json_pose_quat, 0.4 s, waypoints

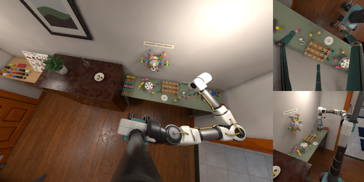R 445 -408 1091, 0 0 -100, 0 100 0, 175, tips 0 -96 200, 83 48 200, -83 48 200. Base. Camera 31 1 1973, 35 8 -93, 21 -98 -1
{"arm": {"position": [0.445, -0.408, 1.091], "rotation": [0.001, 0.000, -1.000, -0.001], "gripper": 0.175, "thumb": [0.000, -0.096, 0.200], "index": [0.083, 0.048, 0.200], "middle": [-0.083, 0.048, 0.200]}, "base": [0.000, 0.000, 0.000]}

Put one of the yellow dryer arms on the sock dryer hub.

{"arm": {"position": [0.445, -0.408, 0.979]}}
